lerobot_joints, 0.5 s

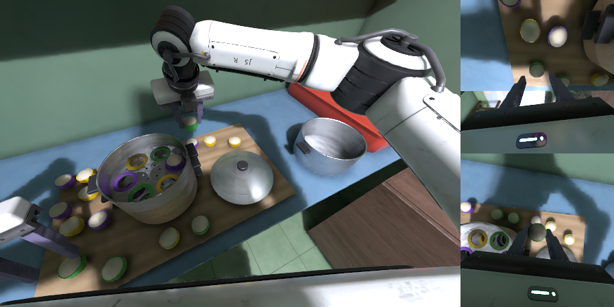R joints 97 1 -86 77 -104 82 -123, 544 95 183, 38 14 -91, 34 -94 0, 46. L joints 117 107 -115 138 97 -102 64, 205 373 86, -18 -10 -98, 50 -87 0, 62. Torso joints 384. Base. Head -4 50. Camera 147 -5 488, 64 -4 -77, -7 -100 0
{"right_j1.pos": 97.2, "right_j2.pos": 1.1, "right_j3.pos": -86.1, "right_j4.pos": 77.2, "right_j5.pos": -103.7, "right_j6.pos": 82.3, "right_j7.pos": -123.0, "right_grip.pos": 36, "left_j1.pos": 116.6, "left_j2.pos": 106.8, "left_j3.pos": -114.6, "left_j4.pos": 138.0, "left_j5.pos": 96.5, "left_j6.pos": -101.6, "left_j7.pos": 64.3, "left_grip.pos": 49, "t1.pos": 383.7, "forward.pos": 0.0, "left.pos": 0.0, "turn_left.pos": 0.0, "pan.pos": -4.0, "tilt.pos": 50.0}

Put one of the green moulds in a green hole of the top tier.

{"right_j1.pos": 102.5, "right_j2.pos": -10.8, "right_j3.pos": -83.3, "right_j4.pos": 73.8, "right_j5.pos": -100.8, "right_j6.pos": 87.3, "right_j7.pos": -115.1, "right_grip.pos": 33, "left_j1.pos": 116.6, "left_j2.pos": 106.8, "left_j3.pos": -114.6, "left_j4.pos": 138.0, "left_j5.pos": 96.5, "left_j6.pos": -101.6, "left_j7.pos": 64.4, "left_grip.pos": 49, "t1.pos": 383.6, "forward.pos": 0.0, "left.pos": 0.1, "turn_left.pos": 0.0, "pan.pos": -4.0, "tilt.pos": 50.0}
